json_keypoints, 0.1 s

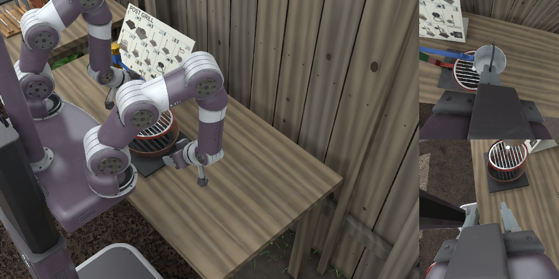R 302 -139 279, 0 73 -68, 100 -1 -1, 50. L 393 127 319, 66 0 -75, 0 -100 0, 3. Base. Camera -294 -974 1427, 46 51 -73, 74 -67 0
{"right": {"points": [302.0, -226.9, 360.6, 267.3, -138.9, 279.0, 337.1, -139.7, 278.4]}, "left": {"points": [313.0, 126.7, 408.4, 392.8, 114.9, 318.8, 392.8, 138.2, 318.8]}, "base": [0.0, 0.0, 0.000]}

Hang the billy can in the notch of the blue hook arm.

{"right": {"points": [302.3, -226.6, 360.5, 267.5, -138.5, 279.0, 337.2, -139.3, 278.2]}, "left": {"points": [307.2, 137.2, 405.5, 386.9, 127.5, 315.7, 386.9, 147.9, 315.8]}, "base": [0.2, 0.0, 0.000]}
